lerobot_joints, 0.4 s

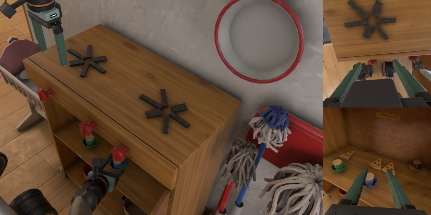R joints 5 61 -55 106 -64 -23 -65, 444 -243 448, 86 34 -38, 38 -93 1, 48. L joints 112 1 -85 74 111 -101 76, 408 -47 794, 0 0 -100, 0 -100 0, 80. Torso joints 21. Camera 58 -686 1283, 57 42 -71, 64 -76 6
{"right_j1.pos": 5.1, "right_j2.pos": 61.3, "right_j3.pos": -55.4, "right_j4.pos": 105.9, "right_j5.pos": -63.7, "right_j6.pos": -23.4, "right_j7.pos": -64.5, "right_grip.pos": 61, "left_j1.pos": 112.5, "left_j2.pos": 1.3, "left_j3.pos": -85.2, "left_j4.pos": 74.2, "left_j5.pos": 110.6, "left_j6.pos": -100.8, "left_j7.pos": 75.9, "left_grip.pos": 100, "t1.pos": 20.8}

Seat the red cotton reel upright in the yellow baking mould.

{"right_j1.pos": 4.7, "right_j2.pos": 69.8, "right_j3.pos": -57.1, "right_j4.pos": 107.9, "right_j5.pos": -108.4, "right_j6.pos": -16.2, "right_j7.pos": -23.0, "right_grip.pos": 61, "left_j1.pos": 112.5, "left_j2.pos": 1.3, "left_j3.pos": -85.2, "left_j4.pos": 74.2, "left_j5.pos": 110.6, "left_j6.pos": -100.8, "left_j7.pos": 75.9, "left_grip.pos": 100, "t1.pos": 20.8}
